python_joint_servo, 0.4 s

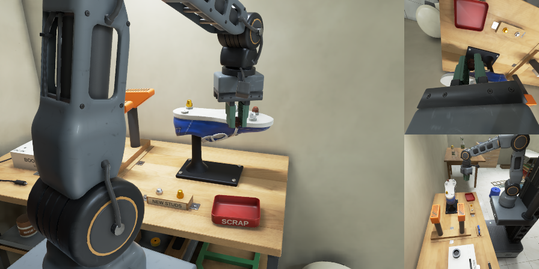R joints 14 4 110 0 66 -47, 428 -93 966, 0 0 -100, -54 84 0, 15. Torso joints 385. Base. Camera -197 -277 1203, 85 36 -39, 39 -92 -1
arm.servo_j([0.248, 0.070, 1.922, 0.003, 1.154, -0.822])
arm.gripper.move(0.015)
torso.move(0.385)
base.move(0.000, 0.000, 0.000)

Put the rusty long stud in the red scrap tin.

arm.servo_j([0.323, 0.171, 2.081, 0.004, 0.896, -0.588])
arm.gripper.move(0.000)
